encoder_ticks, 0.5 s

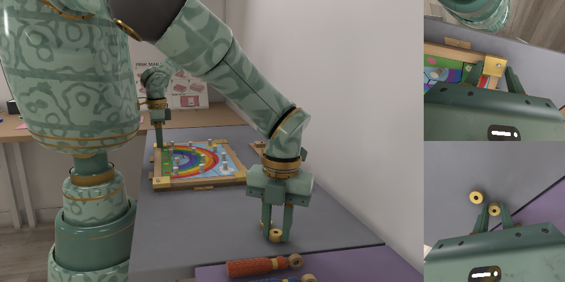R joints 77 63 -112 86 99 -62 -13, 418 -428 18, -2 -1 -100, 84 -54 -1, 25. L joints 71 34 -126 135 65 -90 -37, 202 144 37, 2 1 -100, -1 100 1, 50. Torso joints 372. Base. Camera 221 -924 357, 15 95 -29, 99 -16 -1
2924,2760,777,3029,3174,1347,1901,25,2860,2430,617,3580,2786,1026,1621,50,372,0,0,2048

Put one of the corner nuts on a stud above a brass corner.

2984,2797,780,3218,3130,1250,2023,0,2936,2544,651,3656,2867,1018,1731,50,372,0,0,2048
